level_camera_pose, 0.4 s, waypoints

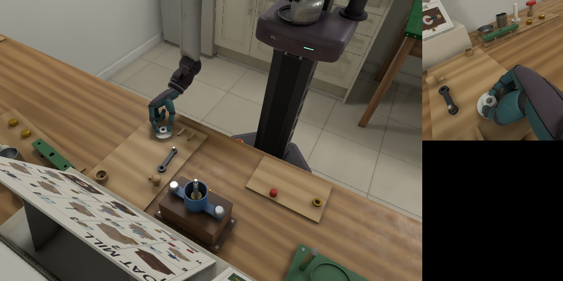R -141 696 680, 12 67 -73, -99 0 -16, 10, tips 16 28 124, 15 63 125, 7 44 70, -10 40 62, -21 39 56. Base. Camera 730, 2 74 67, 100 -3 0
R465674420512567427401500484010t500500500i500500500m500500500r500500500l500500500 B500500500

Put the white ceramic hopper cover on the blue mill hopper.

R467662410512567427401500484000t500511498i501491498m500500495r500500496l500501497
